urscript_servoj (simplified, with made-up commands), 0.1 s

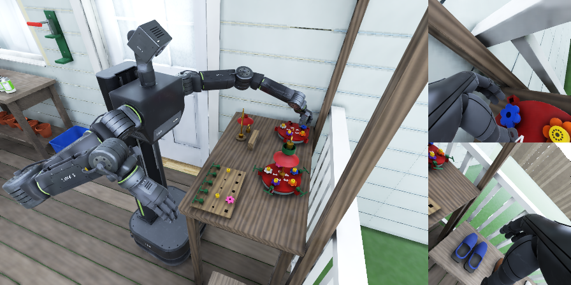R joints 141 98 -113 125 88 -81 19, 401 -380 249, 0 0 -100, 99 17 0, 81, tips 13 -10 103, 18 89 104, 3 90 105, -11 90 102, -24 88 86. L joints 94 46 -116 48 70 -58 74, 649 529 74, 2 2 -100, -51 -86 -3, 45, tips 12 -10 104, 20 -67 105, 5 -68 105, -8 -34 56, -18 -33 50. Torso joints 676. Base. Camera 711 -630 774, -38 68 -62, 88 48 0
right: servoj([2.4523, 1.7109, -1.9758, 2.1837, 1.5415, -1.4101, 0.3353])
right: rq_move(0)
right: set_thumb([0.013, -0.010, 0.103])
right: set_index([0.018, 0.089, 0.104])
right: set_middle([0.003, 0.090, 0.105])
right: set_ring([-0.011, 0.090, 0.102])
right: set_little([-0.024, 0.088, 0.086])
left: servoj([1.6335, 0.8099, -2.0248, 0.8384, 1.2146, -1.0100, 1.2893])
left: rq_move(112)
left: set_thumb([0.012, -0.010, 0.104])
left: set_index([0.020, -0.067, 0.105])
left: set_middle([0.005, -0.068, 0.105])
left: set_ring([-0.008, -0.034, 0.056])
left: set_little([-0.018, -0.033, 0.050])
set_torso([0.676])
set_base([0.000, 0.000, 0.0000])

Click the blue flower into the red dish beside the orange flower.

right: servoj([2.4568, 1.7122, -1.9828, 2.1840, 1.5395, -1.4089, 0.3350])
left: servoj([1.6305, 0.8072, -2.0306, 0.8358, 1.2175, -1.0044, 1.2924])
left: rq_move(124)
left: set_thumb([0.013, -0.012, 0.104])
left: set_index([0.020, -0.066, 0.105])
left: set_middle([0.005, -0.067, 0.105])
left: set_ring([-0.008, -0.034, 0.055])
set_base([0.000, 0.000, 0.0002])
